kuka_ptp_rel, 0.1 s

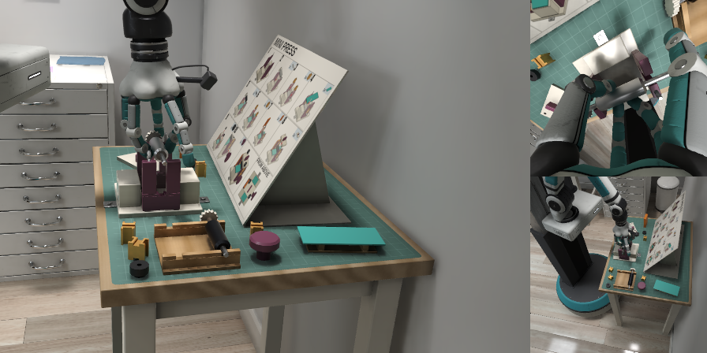R joints -11 8 142 -3 26 167, 399 63 103, 7 -1 -100, -89 -45 -6, 22, tips 0 -20 146, 89 -29 145, 12 17 146, -10 14 146, -90 -29 145. Torso joints 654. Base. Camera 593 -854 411, -1 94 -35, 100 3 7

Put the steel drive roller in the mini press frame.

PTP_REL {A1 -0.05, A2 1.82, A3 -0.07, A4 -0.23, A5 -1.75, A6 0.30}
GRIP(7.5)
